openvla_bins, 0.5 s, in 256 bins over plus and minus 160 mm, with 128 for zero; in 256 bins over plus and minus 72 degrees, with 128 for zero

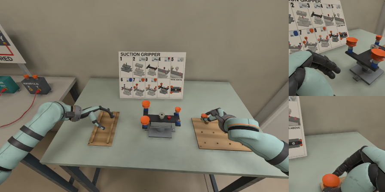R 272 92 598, -46 26 85, 69 -50 53, 9, tips 13 23 104, 13 54 106, 5 37 54. L -162 111 581, 70 68 22, -39 63 -68, 55, tips 12 -6 105, 18 -73 106, 3 -73 106. Base. Camera 627, 0 -73 -68

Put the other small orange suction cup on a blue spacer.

52 123 123 128 119 120 0 128 128 128 128 128 128 128 128 128 128 128 128 128 128 128 174 128 128 128 128 128 128 128 128 128 128 128 128
